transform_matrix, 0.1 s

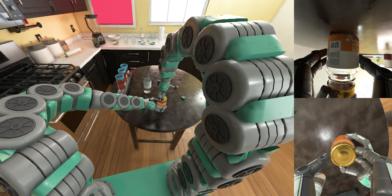R 487 -222 113, 0 0 -100, -79 61 0, 51, tips 0 -34 145, 12 34 146, -12 34 146. L 487 -218 49, 23 -85 -47, 96 26 0, 62, tips 0 40 145, 12 -40 146, -12 -40 147. Camera 30 -16 590, 70 -14 -70, -20 -98 0
right matrix: -0.613 -0.790 -0.004 0.487 -0.790 0.613 0.000 -0.222 0.002 0.003 -1.000 0.113; gripper: 0.051; thumb: 0.000 -0.034 0.145; index: 0.012 0.034 0.146; middle: -0.012 0.034 0.146
left matrix: -0.123 0.965 0.233 0.487 0.453 0.264 -0.851 -0.218 -0.883 0.001 -0.470 0.049; gripper: 0.062; thumb: 0.000 0.040 0.145; index: 0.012 -0.040 0.146; middle: -0.012 -0.040 0.147

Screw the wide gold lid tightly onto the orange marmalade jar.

right matrix: -0.613 -0.790 -0.004 0.487 -0.790 0.613 0.000 -0.222 0.002 0.003 -1.000 0.109; gripper: 0.036; thumb: 0.000 0.001 0.132; index: 0.012 0.004 0.137; middle: -0.012 0.003 0.137
left matrix: -0.122 0.965 0.234 0.488 0.452 0.264 -0.852 -0.218 -0.883 0.002 -0.468 0.049; gripper: 0.048; thumb: 0.000 0.002 0.133; index: 0.012 -0.009 0.139; middle: -0.012 -0.009 0.140
